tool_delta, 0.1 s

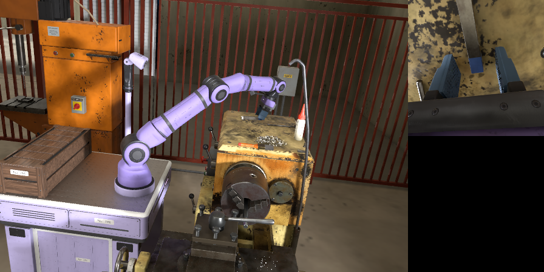R 359 558 1865, -34 94 -2, -9 -1 100, 49. Camera 1810, 3 35 93, 100 -8 0

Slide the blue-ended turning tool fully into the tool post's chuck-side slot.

R500499502
